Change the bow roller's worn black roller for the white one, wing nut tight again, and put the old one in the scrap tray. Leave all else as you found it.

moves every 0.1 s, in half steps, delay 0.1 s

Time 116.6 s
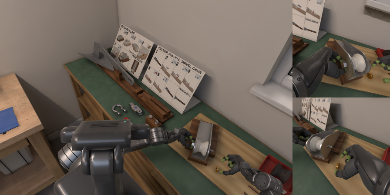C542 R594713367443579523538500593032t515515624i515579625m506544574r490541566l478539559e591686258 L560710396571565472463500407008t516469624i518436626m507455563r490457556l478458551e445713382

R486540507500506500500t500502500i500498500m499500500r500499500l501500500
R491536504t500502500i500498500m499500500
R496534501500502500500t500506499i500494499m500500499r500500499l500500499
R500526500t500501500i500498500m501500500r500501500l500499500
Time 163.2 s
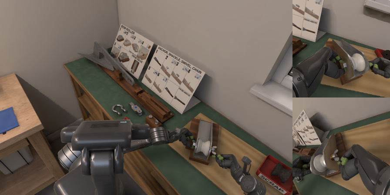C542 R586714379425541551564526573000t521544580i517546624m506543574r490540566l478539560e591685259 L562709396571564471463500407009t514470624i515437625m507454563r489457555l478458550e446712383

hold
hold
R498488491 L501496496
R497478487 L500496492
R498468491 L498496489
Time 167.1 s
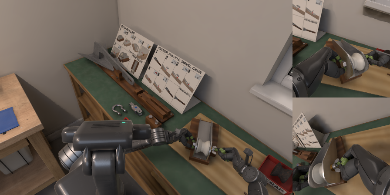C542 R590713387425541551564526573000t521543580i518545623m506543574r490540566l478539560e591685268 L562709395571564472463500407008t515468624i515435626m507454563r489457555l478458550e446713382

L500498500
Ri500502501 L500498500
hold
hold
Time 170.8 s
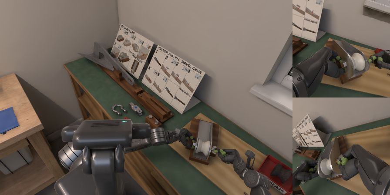C542 R587705381425541551564526573000t521544580i518547624m506543574r490540566l478539560e593682260 L561710395571565472463500407009t518468624i521435626m507454563r489457555l478458550e445713382

Lt500477491i497527488
Lt505479491i497527488
Lt509478490i504530486
R497498495 Lt510479491i506529487
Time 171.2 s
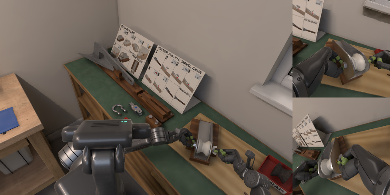C542 R587705381425541551564526573000t521544580i518547624m506543574r490540566l478539560e593682260 L562709395571564472463500407001t510462622i515438625m507454563r489457555l478458550e446713382

Lt509480492i505528488
Lt508482492i505527488
Lt508483493i505526489
Lt507484494i503525490
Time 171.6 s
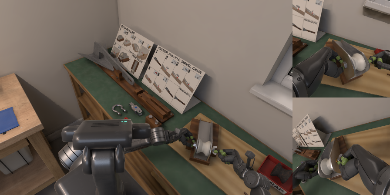C542 R587705380425541551564526573000t521544580i518547624m506543574r490540566l478539560e593682260 L562709395571564472462501407001t510462622i516437625m507454563r489457555l478458550e446713382

Lt507485494i505524490
R506496493 Lt506486494i502523491
R519496488 Lt502481492
R537496484 Lt504477490i494523490
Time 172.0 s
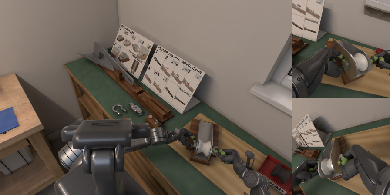C542 R588705380425541551564526573000t521544580i518547624m506543574r490540566l478539560e593682259 L561709395571564472463500407001t511463622i522439625m507454563r489457555l478458550e446713382

R548496487e505492505 Lt507479491i503528488
R551492494 Lt508482492i505527488
R545492501 Lt508484494i505525490
R531492501 Lt507486495i504523491
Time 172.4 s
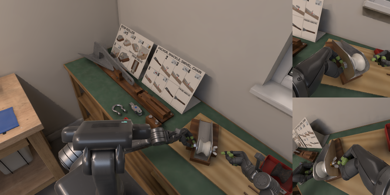C542 R597704378425541551564526573000t521544580i518547624m506543574r490540566l478539560e594681261 L562709395571564471462501407001t509462622i516438625m507454563r489457555l478458550e446713382

Lt506486495i503522491
Lt506487495i504521492
hold
Lt505487496
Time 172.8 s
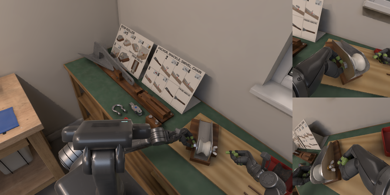C542 R600704378425541551564526573000t521544580i518547624m506543574r490540566l478539560e594680261 L562709395571564471462501407001t509462622i515438625m507454563r489457555l478458550e446713382

hold
hold
R498498500
hold
hold
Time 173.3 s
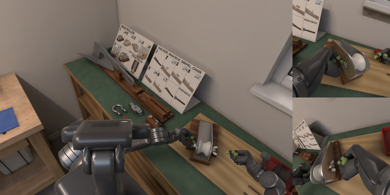C542 R600704378425541551564526573000t521544580i518547624m506543574r490540566l478539560e594680261 L562709395571564471462500407001t510462623i517438625m507454563r489457555l478458550e446713382

R498496500 Lt503488495
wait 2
R488512514
R476524529
R466532539 Lt503486495i502522491
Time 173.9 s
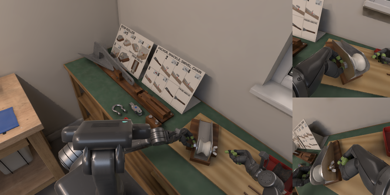C542 R598707382425541551564526573000t521544580i518547624m506543574r490540566l478539560e593682264 L562709395571564472463501407001t509462622i517438625m507454563r489457555l478458550e446713382

R464528537
R462518528
R463506518
R475496508
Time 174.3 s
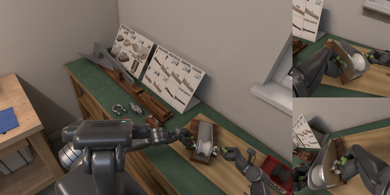C542 R592711388425541551564526572000t521544580i517548625m506543574r490540566l478539560e591684269 L562709395571564471462501407001t509463622i516438625m507454563r489457555l478458550e446713382

hold
hold
R496494499
Ri500498499
R495502497 L498502493t503486495i504523491
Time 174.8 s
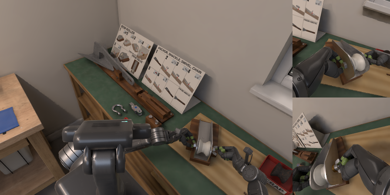C542 R590711388425541551564526572000t521544580i517549625m506543574r490540566l478539560e591684269 L562709395571564472462501407001t508463622i516438625m507454563r489457555l478458550e446713382

R493514494i500497499 L499502496
R494518492i499500500 L499502498
L498502500
Ri500499500 Lt502485494i503521491
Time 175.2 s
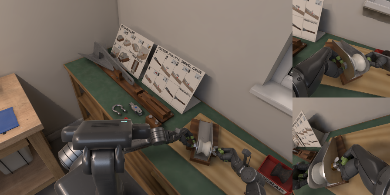C542 R589714388425541551564526573000t521544580i517548625m506543574r490540566l478539560e590686268 L562709395571564471462500407002t508463623i517440625m507454563r489457555l478458550e446713382

Ri500499500 L499502498t502485494i503519492
hold
R499498498 Li501517493
Lt503483493
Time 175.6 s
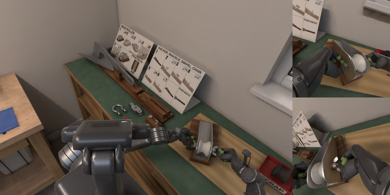C542 R589714387425541551564526573000t521544580i517547624m506543574r490540566l478539560e590686268 L562709396571564471463500407001t508464623i519441624m507454563r489457555l478458550e446713382

Ri500501500 L499498498500500500500
Lt503482493i501518493
hold
hold
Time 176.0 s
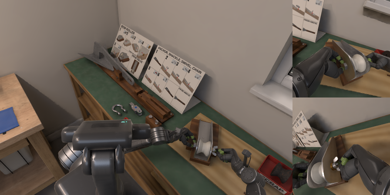C542 R590714387425541551564526573000t521544580i518546624m506543574r490540566l478539560e590686268 L562709396572564472463500407001t507464622i519442624m507454563r489457555l478458550e446713382

L498498500500500500500
hold
Ri500502501 Lt505481492i500516493
hold
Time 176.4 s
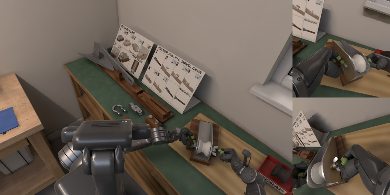C542 R590714387425541551564526573000t521544580i518546624m506543574r490540566l478539560e590686268 L562709396572564472463500407001t507464623i519442624m507454563r489457555l478458550e447713382

Lt504482493i500515494
R509498496 Lt502491497i500507497
R527498490 Lt501500500i501500500
R534486486500498500500 Lt500501500i501499500
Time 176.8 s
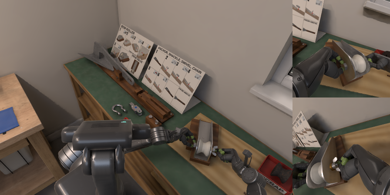C542 R592714386425541551564526573000t521544580i518548625m506543574r490540566l478539560e590686268 L562709396572564472463500407002t507465622i518441624m507454563r489457555l478458550e447713382

R530468487500496500500 Lt500502500i501499500
R519454490500494500500 L499498498t500503500i501498500
R508450492500494500500 Lt500504500i501497500
R501460496500494500500 Lt503511501i499489501m500501505r500501502l500500503
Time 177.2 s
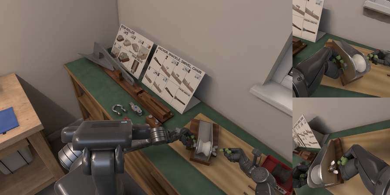C542 R597707384423541549561526575000t521544580i518548625m506543574r490540566l478539560e592683268 L562709396571564472463500407006t507468622i519438624m507454563r489457555l478458550e446713382

Lt505511502i498486501m500501506r500502506l500501503
R498494500 Lt506508502i498485501m499500506r500502504l501502506
Lt505504501i497489500m499500506r500502506l501503504
Li496493500m500501505r500500504l501502505
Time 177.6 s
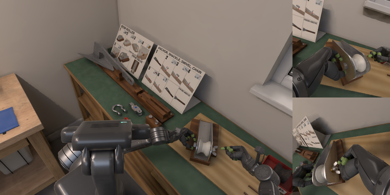C542 R597705384422541547560526576000t521544580i518548625m506543574r490540566l478539560e593682268 L562709396571564472463500407024t513478624i517423625m506455570r490459561l478460556e447713382

R496498501 L499498498i497498500m500501504
R486498507 L498500493500498500500i499505500r500500502
R474498512 L497502487500494502500t501500500i501507500l500500501
R470498515502500500500 L499502485500492502500i501506500
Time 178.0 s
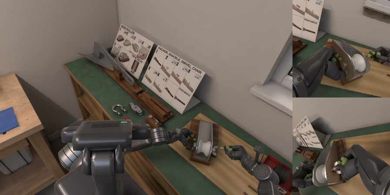C542 R594705385422541547560526576000t521544580i518548625m506543574r490540566l478539560e592682269 L562709395572564473464500407023t514479624i514424625m506456574r490459565l479461559e447713381

R474498514 L501500488500492502500r500501501
R484498508
Li500502500
hold
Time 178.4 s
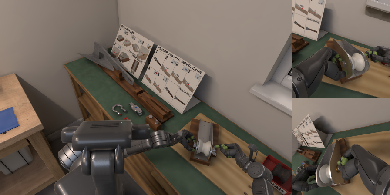C542 R591705388422540548560526576000t521544580i518548625m506543574r490540566l478539560e592683270 L562709394572565475468500405022t515479624i515426625m506456574r490460566l478461559e449714379

R499498498 Lt500497500i500504500
L499500498t500492500i500509500
Lt500489500i501513500
Lt500489500i501513500
Lt500496499i501508498
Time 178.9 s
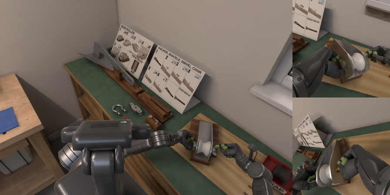C542 R591705388422540548560526576000t521544580i518548625m506543574r490540566l478539560e592683270 L562710394572565475468500405009t515469625i515434627m506456574r490460566l478461559e448714379

Lt501488495i503517493m500500497r500499498l501499498
Lt503478490i505525488r500500497
Lt503478490m500500497l501499497
Lt503478491i504525490m500500497r500500497
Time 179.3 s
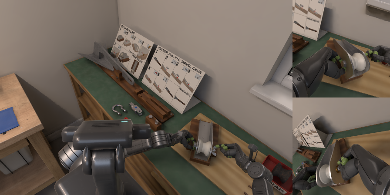C542 R591705388422540548560526576000t521544580i518548625m506543574r490540566l478539560e592683270 L562710394572565475468499405005t516466623i517436625m506456571r490460563l479460557e448715379

Lt502476490i504528488m500500497r500500497l501500498
Lm500500497l500500498
L499492498m500500497r500500497l500500498
hold
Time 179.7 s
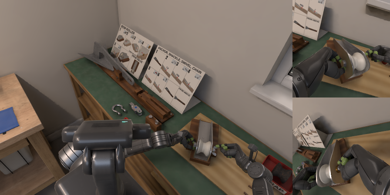C542 R591705387422540548560526576000t521544580i518548625m506543574r490540566l478539560e592683270 L562710394572565475468499405005t515466623i515436624m506456567r490460559l479460554e448715379

Lm500500497r500499497l500499498
hold
Lm500500497r500499498l500499498
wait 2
R498502501 Lm500499499r500499499l500499499
R499508504
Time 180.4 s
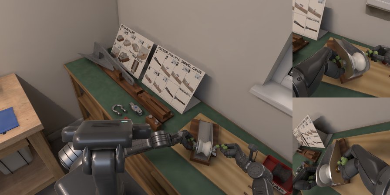C542 R591705387422540548560526576000t521544580i518548625m506543574r490540566l478539560e592683270 L562710394572565475468499405005t515466623i515436624m506456563r490459557l478459551e448715379

R501512506
R501514506
R499512504i499502501
hold
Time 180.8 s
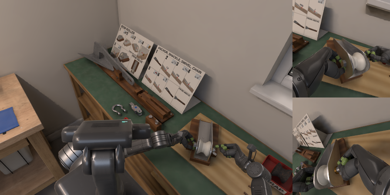C542 R591708389422540548560526576000t521544580i518546624m506543574r490540566l478539560e591684272 L562710394572565475468499405005t515466622i515436624m506455562r490458556l478458551e448715379

Ri499503501
hold
R499500498i499504501
hold
